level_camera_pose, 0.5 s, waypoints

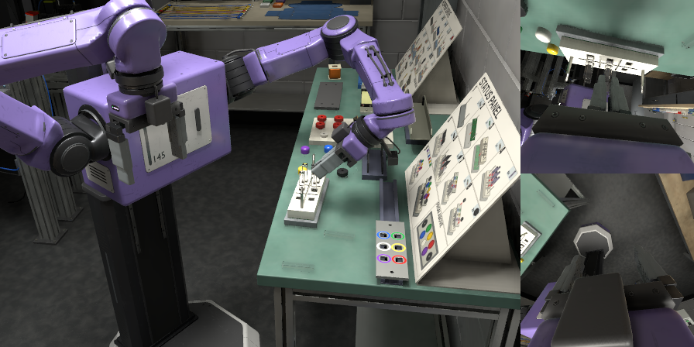R -185 391 745, 0 100 0, -67 0 -74, 94. L 108 580 1041, -69 71 17, -24 0 -97, 10. Camera 672, -2 49 87, 100 4 0
R454598436500600500433500426094 L527645510431571517476500403010

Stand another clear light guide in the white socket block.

L527647510431571517476500403000
